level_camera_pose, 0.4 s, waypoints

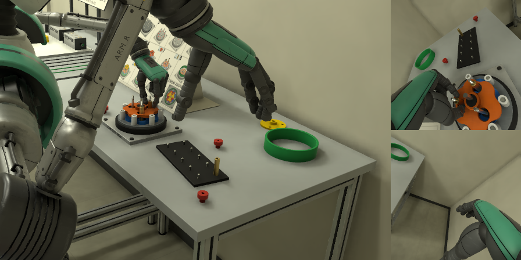R 51 256 636, 0 100 0, 95 0 32, 96, tips 15 -12 123, 21 106 124, 4 106 125, -13 107 122, -28 104 102. L -98 541 1373, 0 100 -1, -80 1 60, 10, tips 15 -29 124, 16 -62 125, 7 -45 63, -10 -43 56, -22 -42 51. Base. Camera 1469, 3 41 91, 100 -7 0
R513564409500600500595500532096t500500500i500500500m500500500r500500500l500500500 L475635593500600499420501560010t500500500i500500500m500500500r500500500l500500500 B500500500

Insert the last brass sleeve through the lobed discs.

L476633593500600499420501560012t500502500i499497500m499502510r500502508l501502507
